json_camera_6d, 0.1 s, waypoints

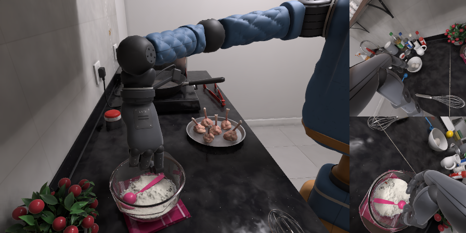R -66 94 477, -22 69 69, 31 72 -62, 13, tips 17 26 108, 26 67 109, 6 44 75, -13 40 66. L 248 -52 226, 1 89 46, 65 -36 67, 96, tips 17 13 122, 29 -106 123, 6 -107 125, -18 -107 121. Camera 429, -1 -89 -46
{"right": {"position": [-0.066, 0.094, 0.477], "rotation": [0.925, -0.075, 0.371, 0.308, 0.718, -0.624], "gripper": 0.013, "thumb": [0.017, 0.026, 0.108], "index": [0.026, 0.067, 0.109], "middle": [0.006, 0.044, 0.075], "ring": [-0.013, 0.040, 0.066]}, "left": {"position": [0.248, -0.052, 0.226], "rotation": [-0.761, -0.294, 0.578, 0.649, -0.359, 0.671], "gripper": 0.096, "thumb": [0.017, 0.013, 0.122], "index": [0.029, -0.106, 0.123], "middle": [0.006, -0.107, 0.125], "ring": [-0.018, -0.107, 0.121]}}

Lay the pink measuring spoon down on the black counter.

{"right": {"position": [-0.064, 0.132, 0.498], "rotation": [0.911, -0.146, 0.387, 0.377, 0.674, -0.635], "gripper": 0.014, "thumb": [0.017, 0.026, 0.108], "index": [0.025, 0.067, 0.109], "middle": [0.006, 0.044, 0.075], "ring": [-0.013, 0.040, 0.067]}, "left": {"position": [0.249, -0.052, 0.226], "rotation": [-0.761, -0.295, 0.578, 0.649, -0.358, 0.671], "gripper": 0.096, "thumb": [0.017, 0.013, 0.122], "index": [0.029, -0.106, 0.123], "middle": [0.006, -0.107, 0.125], "ring": [-0.018, -0.107, 0.121]}}
